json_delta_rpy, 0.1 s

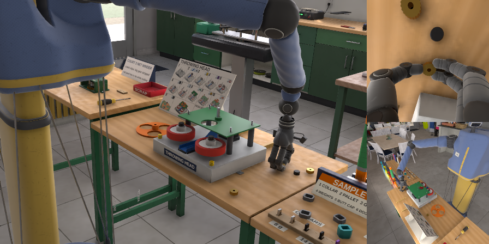R 724 -511 763, 0 0 -100, -96 -28 0, 16, tips 0 -20 157, 15 19 159, -15 18 159. Base. Camera -515 -1518 1548, 55 75 -36, 81 -58 3

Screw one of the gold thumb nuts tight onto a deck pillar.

{"arm": {"position": {"x": 0.1, "y": -0.1, "z": 11.9}, "grip": 0.01, "thumb": {"thumb_x": 0.0, "thumb_y": -1.1, "thumb_z": 0.5}, "middle": {"middle_x": 0.0, "middle_y": -0.1, "middle_z": 1.5}}}
